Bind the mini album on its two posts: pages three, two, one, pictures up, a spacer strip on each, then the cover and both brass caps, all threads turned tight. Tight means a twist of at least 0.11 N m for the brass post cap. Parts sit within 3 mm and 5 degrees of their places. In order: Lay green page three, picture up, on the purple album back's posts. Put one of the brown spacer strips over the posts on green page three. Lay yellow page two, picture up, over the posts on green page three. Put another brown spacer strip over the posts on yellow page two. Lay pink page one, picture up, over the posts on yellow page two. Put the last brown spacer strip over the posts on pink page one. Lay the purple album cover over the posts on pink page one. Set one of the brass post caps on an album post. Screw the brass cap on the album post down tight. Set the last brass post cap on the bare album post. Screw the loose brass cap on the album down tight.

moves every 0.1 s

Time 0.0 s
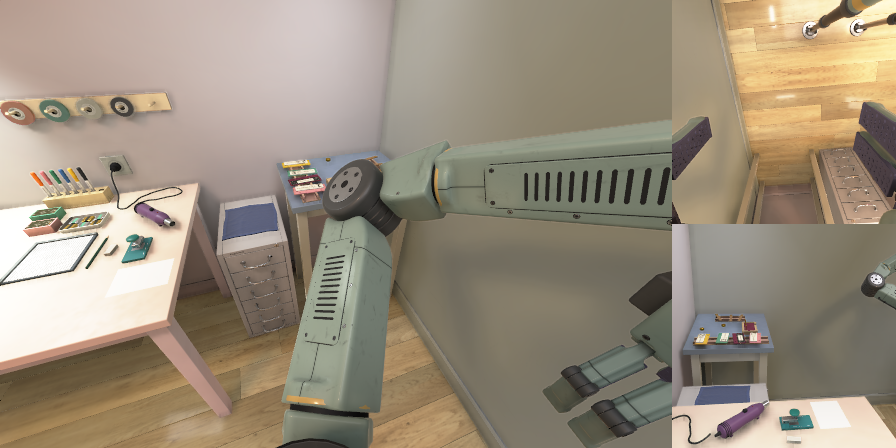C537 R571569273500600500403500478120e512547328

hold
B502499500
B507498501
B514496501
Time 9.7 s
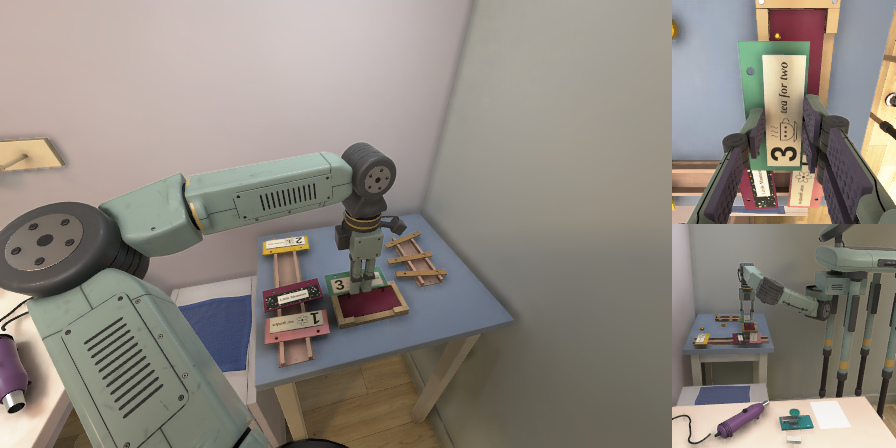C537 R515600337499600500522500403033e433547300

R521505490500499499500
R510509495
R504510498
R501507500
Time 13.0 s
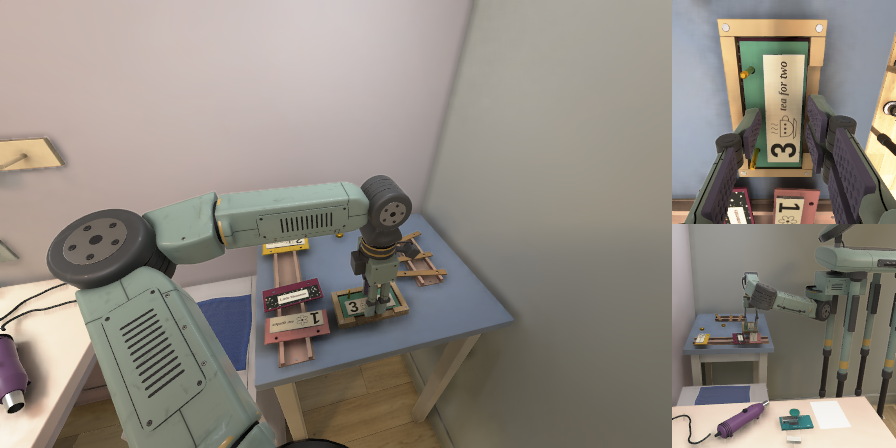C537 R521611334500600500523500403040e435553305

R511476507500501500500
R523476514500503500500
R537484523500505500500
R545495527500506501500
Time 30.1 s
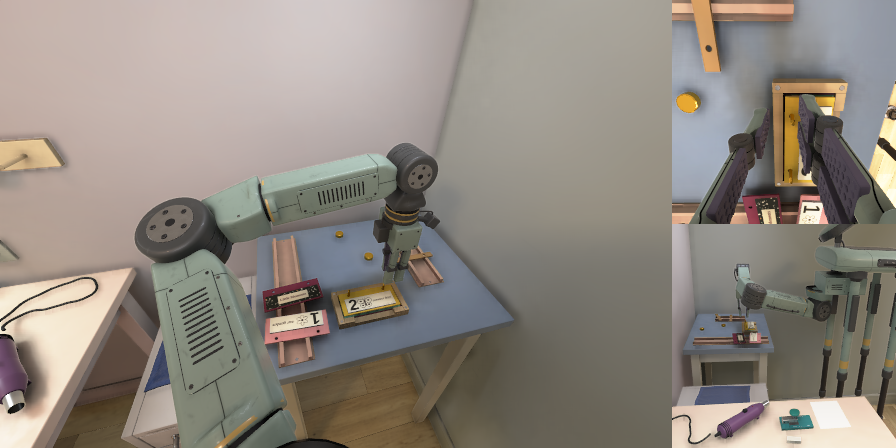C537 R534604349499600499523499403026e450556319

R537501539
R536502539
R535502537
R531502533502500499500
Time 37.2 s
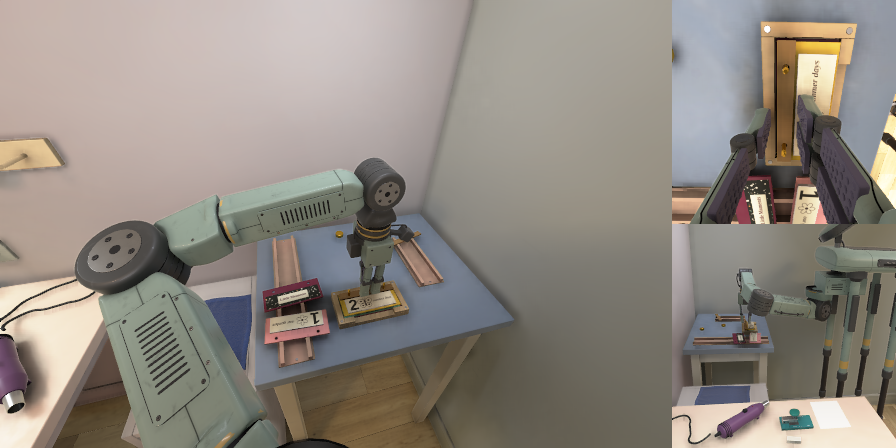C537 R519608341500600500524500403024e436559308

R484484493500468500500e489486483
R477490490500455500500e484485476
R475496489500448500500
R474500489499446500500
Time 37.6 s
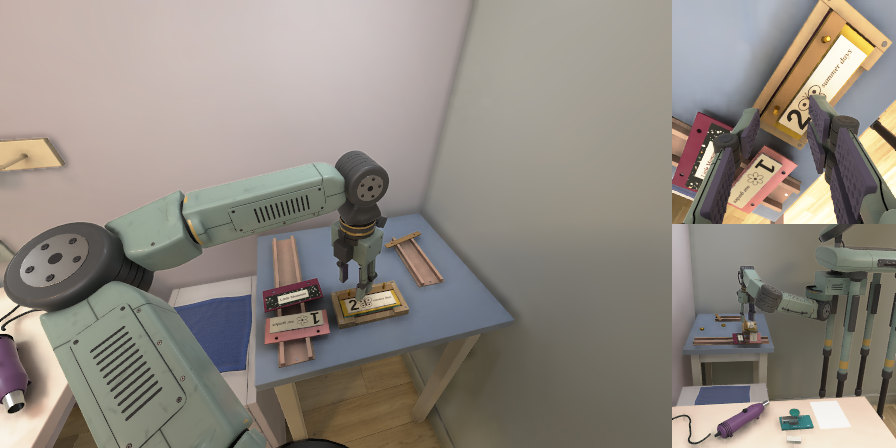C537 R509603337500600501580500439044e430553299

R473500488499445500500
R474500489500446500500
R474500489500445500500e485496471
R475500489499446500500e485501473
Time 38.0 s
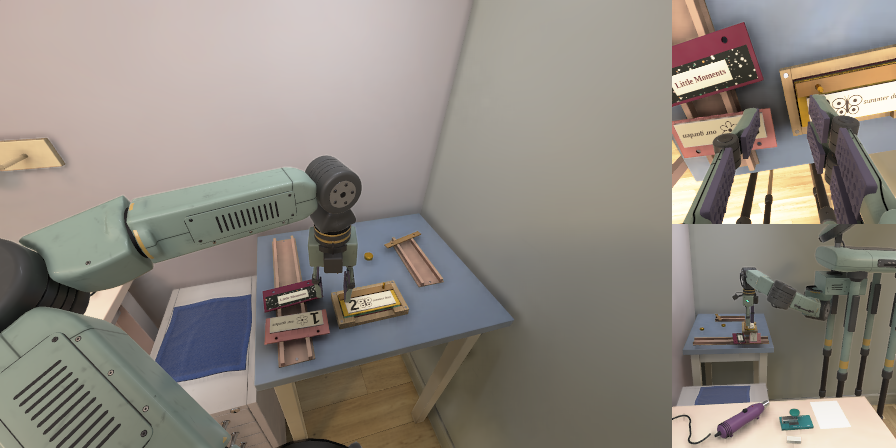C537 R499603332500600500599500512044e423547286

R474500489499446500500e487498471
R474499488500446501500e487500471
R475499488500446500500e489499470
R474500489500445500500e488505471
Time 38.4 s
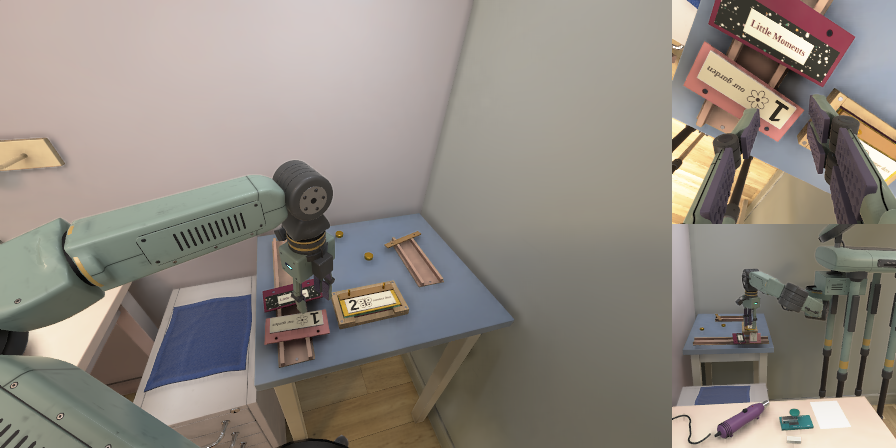C537 R488603328500600500563499578044e418548273

R474500489499446500500e491500470
R475500490499448500500e495493469
R478500491499453500500e499486469
R483500492500464501500e498496479
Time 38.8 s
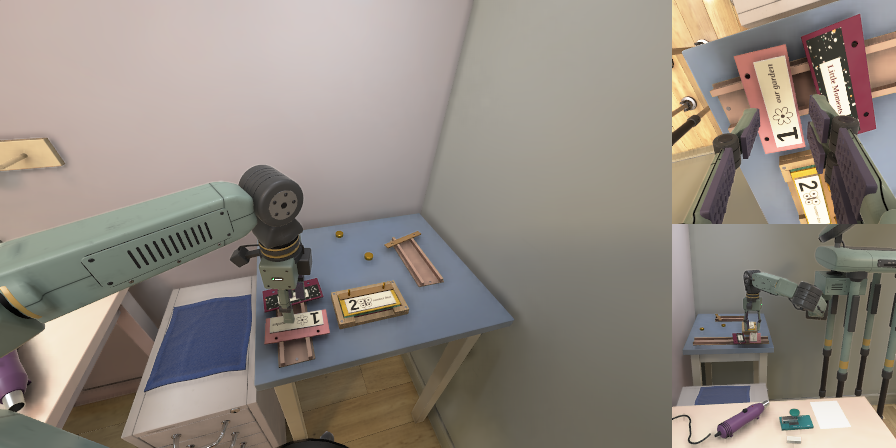C537 R479603324501600500504500600044e415545260

R488500494500475501500e495508490
R494500498500488500500e496509498
Re498504499
R500500500500500500500
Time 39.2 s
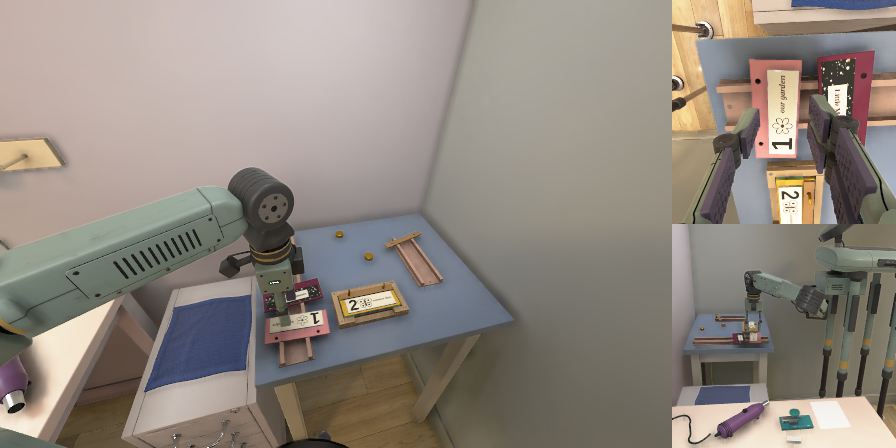C537 R476603323500600500482500598044e413548257

hold
R501501500
R504506501
R508511501
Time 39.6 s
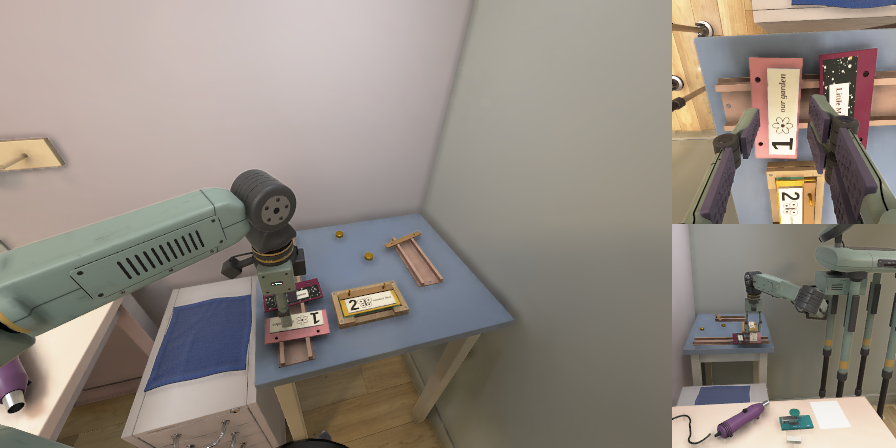C537 R477605323500600500482500598044e414548258

R510515501500501500500
R510517501
R507515501
R504512501
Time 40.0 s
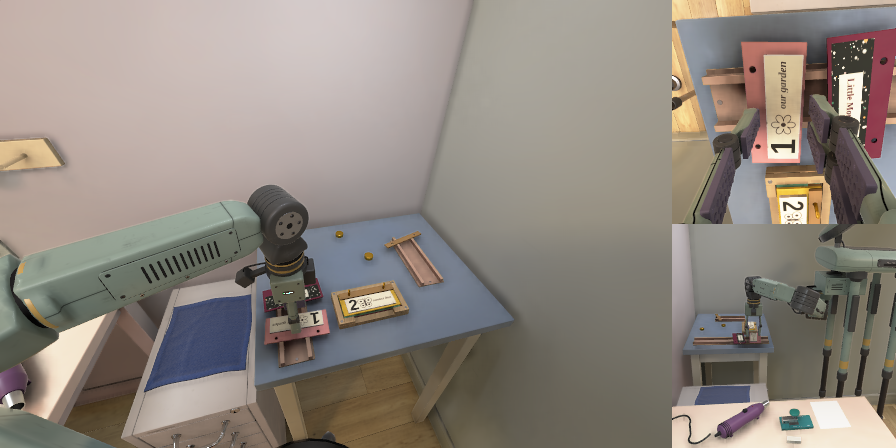C537 R481611323500600500482500598044e414549262

R501509500
R500508500500500500481
R500505500
hold
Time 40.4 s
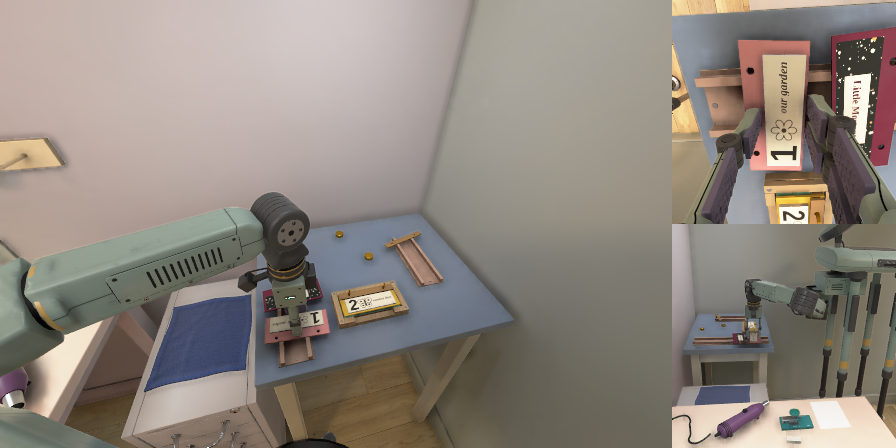C537 R481614323500600500482500598041e414550263

hold
hold
hold
hold
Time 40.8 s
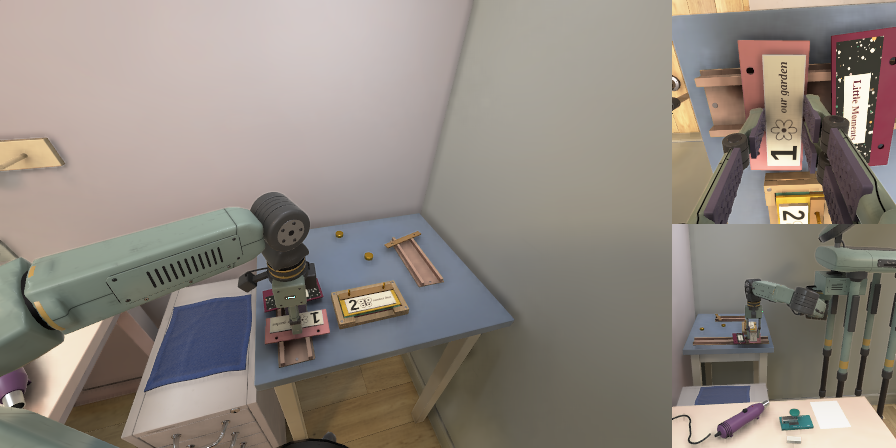C537 R481614323500600500482500598033e414550263

hold
R500499500
R500492500500501500490
R501482500500503500500e501497500
R506473501500513500500e502497506
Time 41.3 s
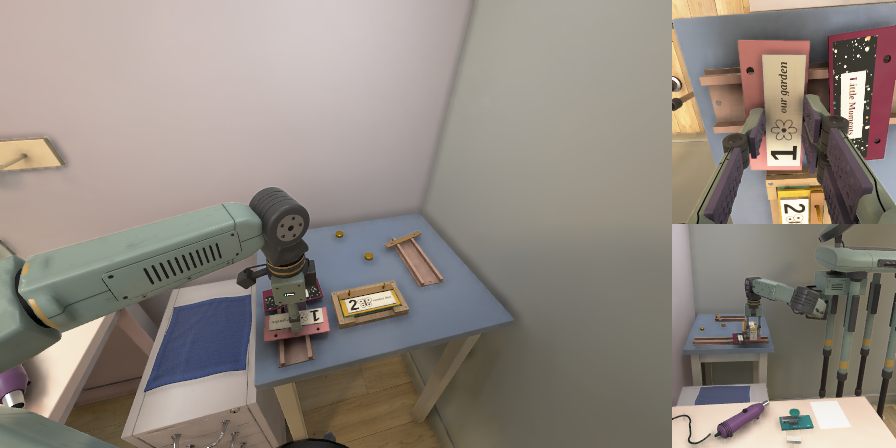C537 R481611323500600500483500599033e414549262

R512471504500527500500e504500516
R519480506500541500500e504507526
R523492506500549500500e505515534
R525498507500554500500e506518537
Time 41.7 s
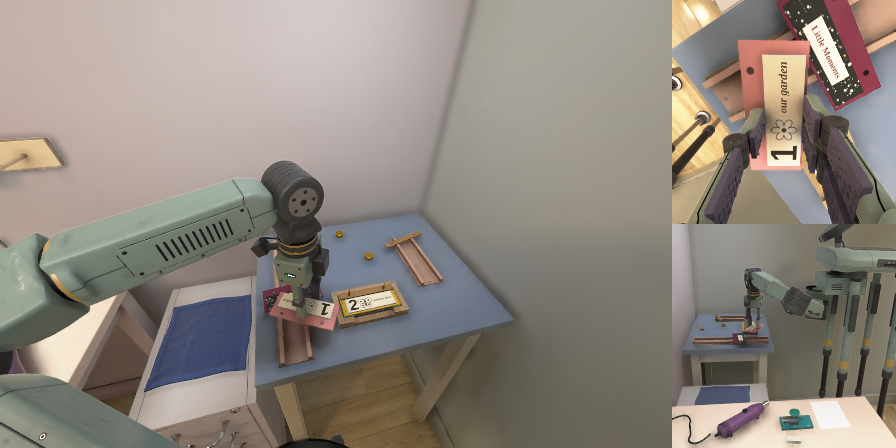C537 R488602325500600500535500594033e415551272

R524499507500555500500e508519537
R524499507500554500500e510514533
R525499507500555500500e513501528
R524499507500554500500e514501527
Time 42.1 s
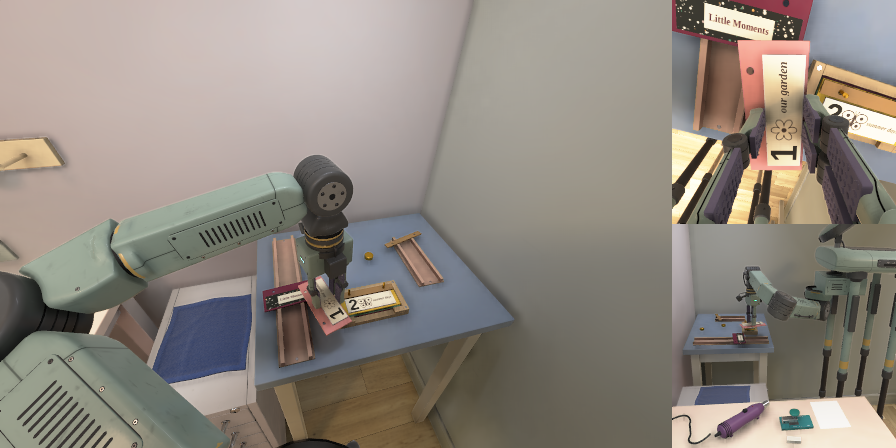C537 R498601328500600500591500542033e420556285

R524499507500554500500e514499525
R524500507501554499500e515499523
R524499507501554499500e516503524
R524498506500554499500e517498522
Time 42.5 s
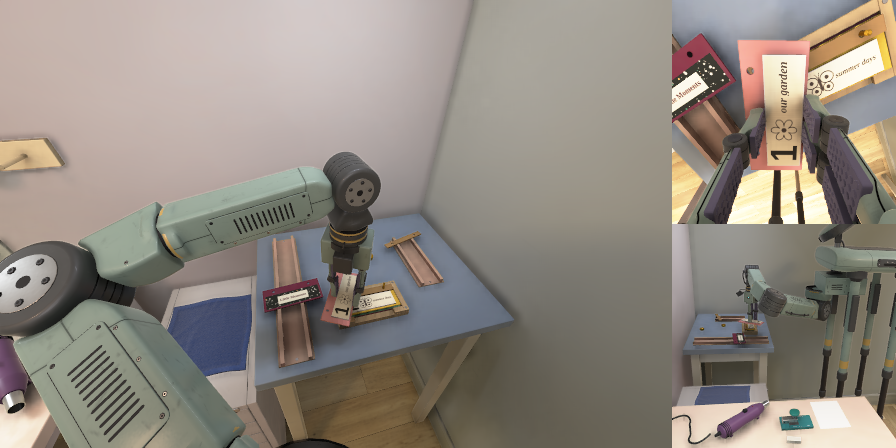C537 R506601330500600500597500476033e426556296

R524499507500555500500e518500523
R523499507501553500500e519498521
R521500506500548500500e516496517
R517502505500538500500e512498513
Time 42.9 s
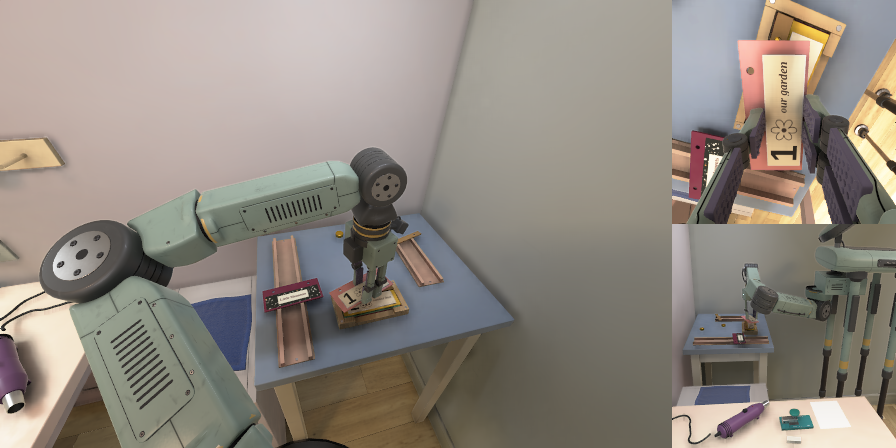C537 R516601333500600500554500416033e433555304

R512505503500527499500
R506509501500514499500
R502510500
R501507500500501500500
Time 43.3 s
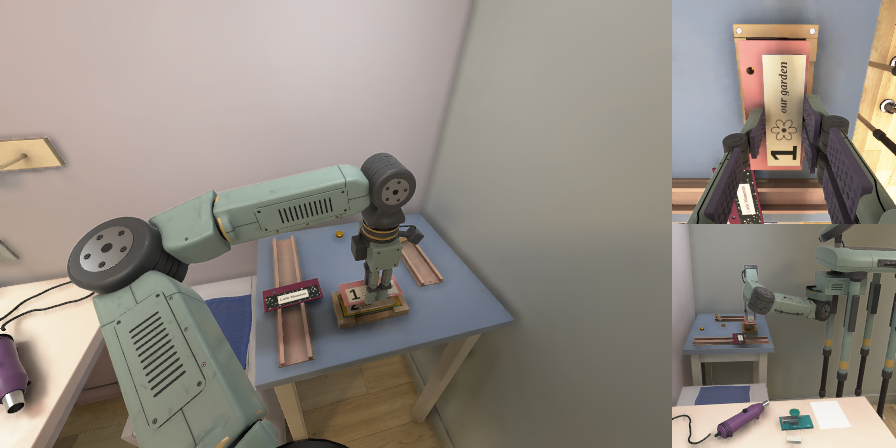C537 R521604334500600500523500403033e436558307

R500503500
hold
hold
R500501500
R500503500
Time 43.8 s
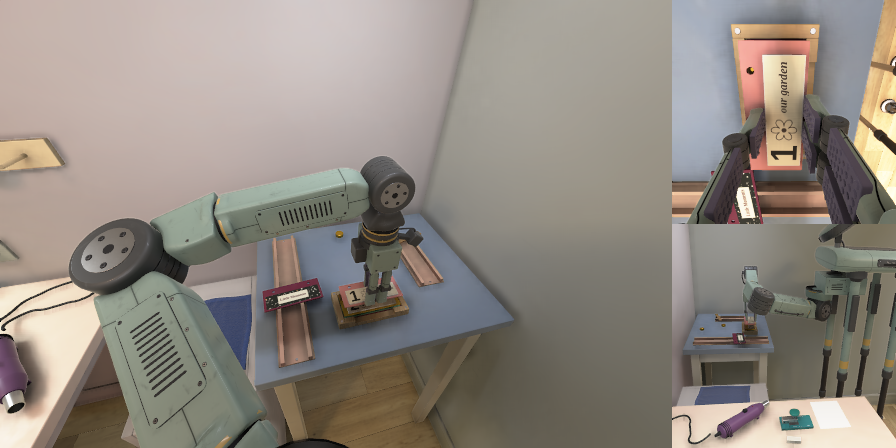C537 R521604334500600500523500403033e435558307

R500506500
R500507500
R500507501
R500506501
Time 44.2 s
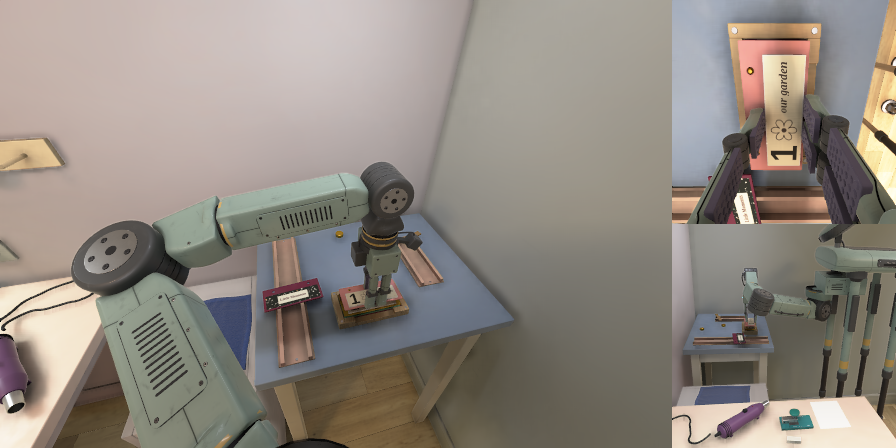C537 R521607334500600500523500403033e435559308

R500504500
R499502499
R499503499
R499504499
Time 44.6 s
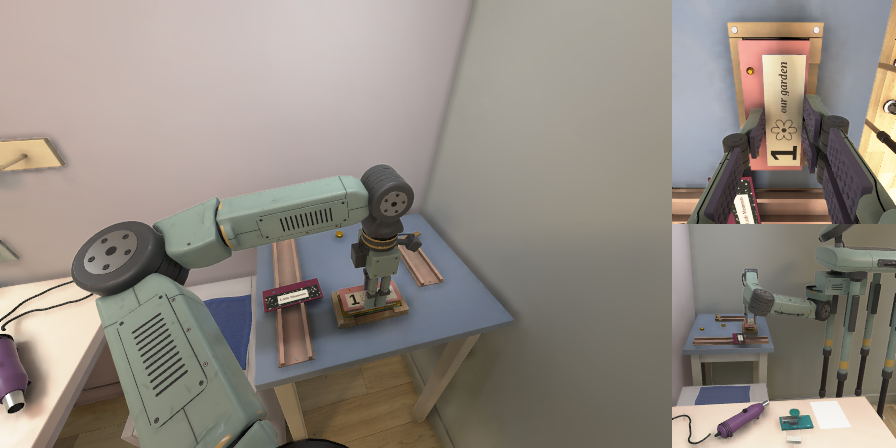C537 R521608334500600500523500403033e435559308

hold
R500504499
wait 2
R500502499
R499501498
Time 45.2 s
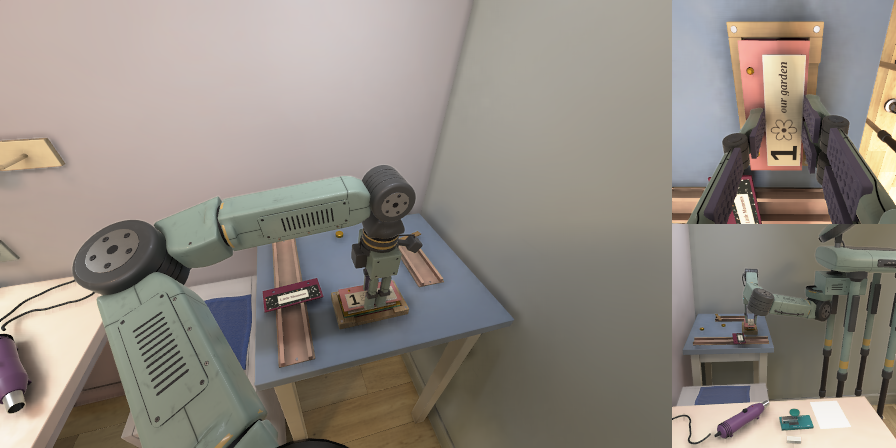C537 R521608334499600501523501403033e435559308

hold
hold
R500502499
R500503499
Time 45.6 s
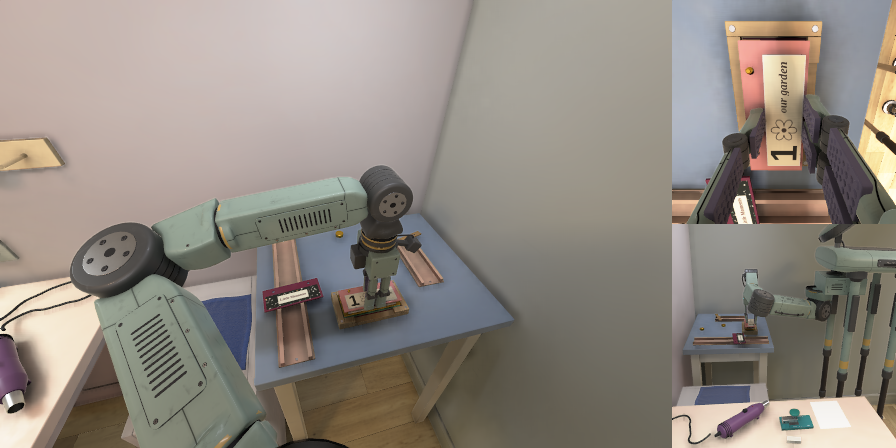C537 R520608334500600500523500403033e435560307

hold
hold
hold
R500502500
R500504500
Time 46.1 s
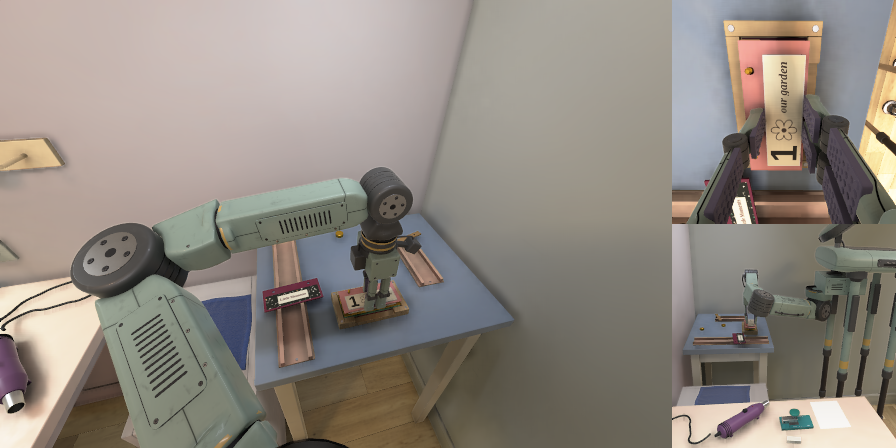C537 R520609334500600500523500403033e435560307

R500505499
R500504499500500500510
R500502499500500500508
hold
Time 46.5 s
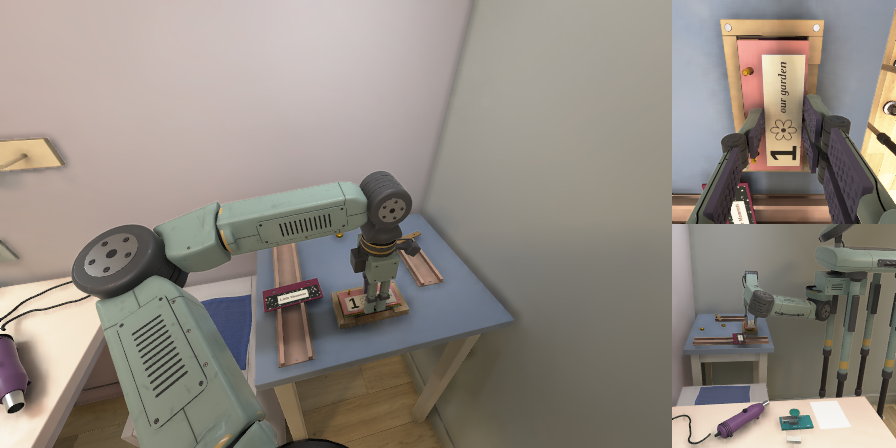C537 R521610334500600500523500403037e435561307

hold
R500499501
R500492501
R502484503500500500485
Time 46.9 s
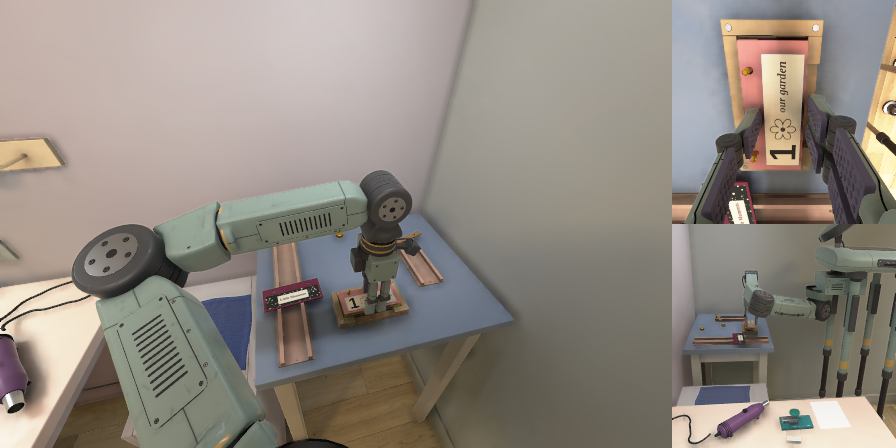C537 R521609334500600500523500403041e435560307

R509482515500498500500
R517486530500496500500
R524494541500495501500
R527498546500494501500
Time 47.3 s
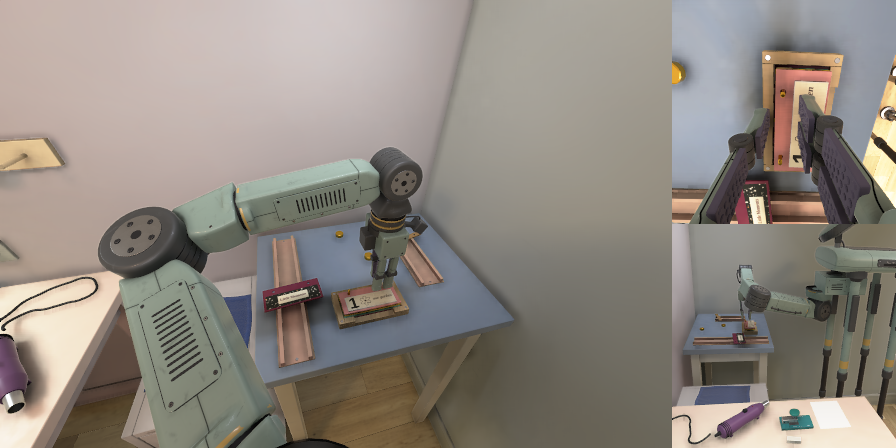C537 R525604342500600500527499404026e443556314

R528500547501494500500
R528501549501494499500
R528501549501494500500
R529501549501493500500
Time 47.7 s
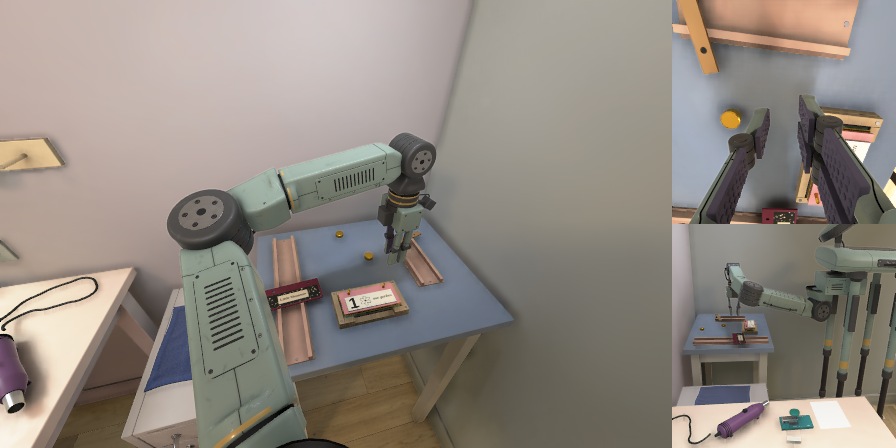C537 R536604361500600499535499406026e459556323

R529501548501493500500
R528501547501494500500
R526501545501494500500
R525501542502495500500
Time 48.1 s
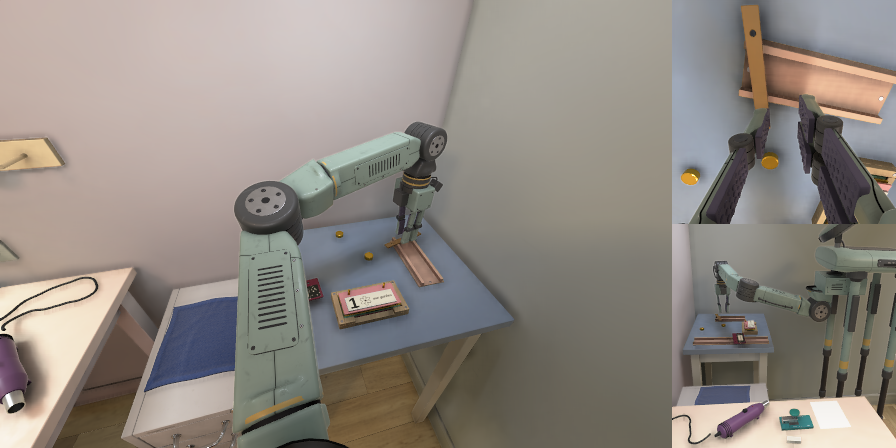C537 R550604383500600498544499410026e478556331

R518501532502496500500
R513501522502497499500
R506501511
hold
